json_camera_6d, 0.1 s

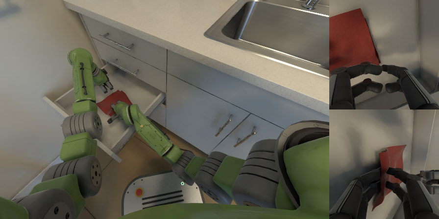R -267 -1 770, -53 -9 84, -46 -80 -38, 0, tips 19 -4 146, 18 11 144, -18 8 144, -18 -6 147. L -339 -143 806, 7 29 95, -52 -81 28, 0, tips 0 0 146, 18 -11 108, -18 -11 108, -18 11 108. Camera 1150, 0 -54 -84
{"right": {"position": [-0.267, -0.001, 0.770], "rotation": [-0.713, 0.588, -0.383, -0.461, -0.804, -0.375], "gripper": 0.000, "thumb": [0.019, -0.004, 0.146], "index": [0.018, 0.011, 0.144], "middle": [-0.018, 0.008, 0.144], "ring": [-0.018, -0.006, 0.147]}, "left": {"position": [-0.339, -0.143, 0.806], "rotation": [-0.854, 0.513, -0.090, -0.515, -0.809, 0.283], "gripper": 0.000, "thumb": [0.000, 0.000, 0.146], "index": [0.018, -0.011, 0.108], "middle": [-0.018, -0.011, 0.108], "ring": [-0.018, 0.011, 0.108]}}

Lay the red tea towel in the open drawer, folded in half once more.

{"right": {"position": [-0.267, -0.001, 0.770], "rotation": [-0.712, 0.588, -0.383, -0.461, -0.804, -0.376], "gripper": 0.000, "thumb": [0.019, 0.028, 0.123], "index": [0.018, -0.030, 0.115], "middle": [-0.018, -0.032, 0.114], "ring": [-0.018, 0.036, 0.112]}, "left": {"position": [-0.331, -0.145, 0.825], "rotation": [-0.861, 0.497, -0.107, -0.505, -0.812, 0.294], "gripper": 0.000, "thumb": [0.000, -0.001, 0.146], "index": [0.018, -0.011, 0.108], "middle": [-0.018, -0.011, 0.109], "ring": [-0.018, 0.011, 0.108]}}
